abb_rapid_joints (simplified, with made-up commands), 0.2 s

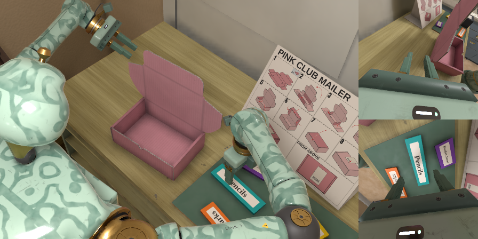R joints 88 46 -92 100 115 -101 7, 479 -232 113, 0 0 -100, 98 -21 0, 76. L joints 59 35 -23 54 131 -105 -41, 611 281 182, 23 -83 -51, -96 -27 0, 30. Torso joints 384. Base. Camera -123 -482 1118, 50 38 -78, 61 -79 0
T_ROB_R: MoveAbsJ [87.8,46.2,-91.6,99.6,115.4,-101.2,7.4], v10, fine, tool0;
T_ROB_R: g_MoveTo 76.2;
T_ROB_L: MoveAbsJ [58.7,35.0,-23.1,53.7,130.9,-104.9,-41.0], v10, fine, tool0;
T_ROB_L: g_MoveTo 30.4;
Set_torso [383.9];
Set_base [0.0,0.0,0.0];

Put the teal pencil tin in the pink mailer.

T_ROB_R: MoveAbsJ [84.2,45.6,-91.5,97.6,111.4,-98.2,5.0], v150, fine, tool0;
T_ROB_R: g_MoveTo 72.2;
T_ROB_L: MoveAbsJ [58.8,35.0,-23.1,53.5,131.0,-105.0,-41.1], v10, fine, tool0;
Set_base [0.0,0.2,0.0];
